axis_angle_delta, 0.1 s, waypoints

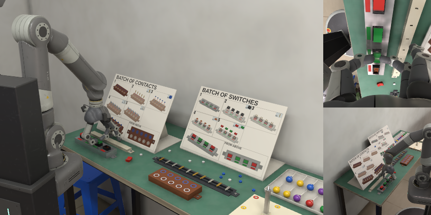R 358 -38 43, 0 1 -100, 93 -38 0, 11, tips 0 -19 158, 30 95 177, 0 16 160, -30 95 176. Base. Camera -922 -872 760, 87 36 -35, 38 -93 -1

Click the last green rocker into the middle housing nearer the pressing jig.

position: 0.0 0.0 0.0; rotation: -0.79 0.44 0.42 0.6; gripper: 0.0; thumb: 0.0 1.1 -0.6; index: 0.0 0.0 0.0; middle: 0.0 -1.8 -1.0; ring: 0.0 0.0 0.0
base: 0.0 0.0 0.0
